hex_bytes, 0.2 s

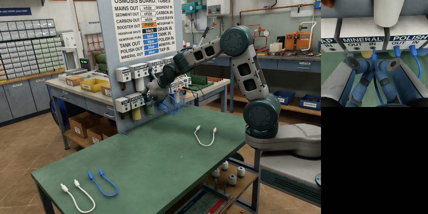R -89 370 1123, -49 68 55, 85 52 12, 4, tips 0 -10 158, 9 0 159, 0 13 157, -13 0 157. Base. Camera 538, -3 34 94, 100 8 0

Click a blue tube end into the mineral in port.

8087E985A7D77607B8FFF800800800800800800800800800800800800800800800
